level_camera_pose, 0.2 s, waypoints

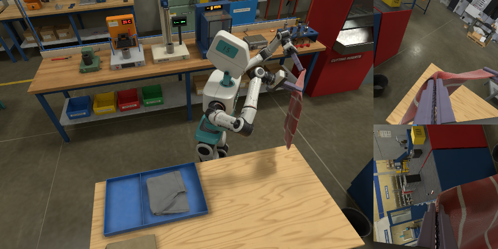R 584 782 1029, 92 38 -10, -33 90 29, 3. L 668 780 1238, 29 47 -83, -63 -57 -53, 4. Base. Camera 1386, -3 70 71, 100 4 0
R646695507592538490467590529003 L667695559529547417437443447004 B500500500

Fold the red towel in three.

R646695508592537491467590529000 L667695560529548417437444446005 B505500427
